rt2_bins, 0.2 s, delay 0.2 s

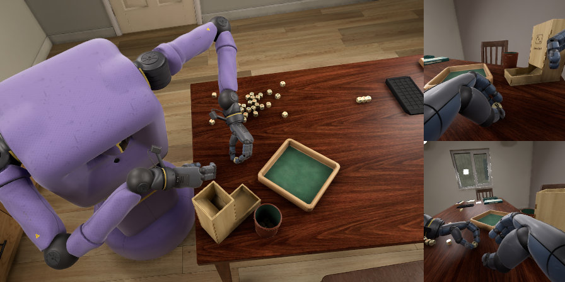R 457 196 846, -28 69 -67, 86 49 14, 31, tips 17 17 105, 26 63 106, 7 63 106. L 461 323 771, 28 -59 -76, -95 -25 -16, 10, tips 17 -25 106, 26 -50 107, 7 -50 107. Camera 878 -11 1574, -53 31 -79, 62 78 -10

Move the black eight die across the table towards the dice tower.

0 128 128 128 128 128 128 159 128 128 128 128 128 128 128 128 128 128 128 128 128 128 128 255 129 127 128 128 128 128 128 128 128
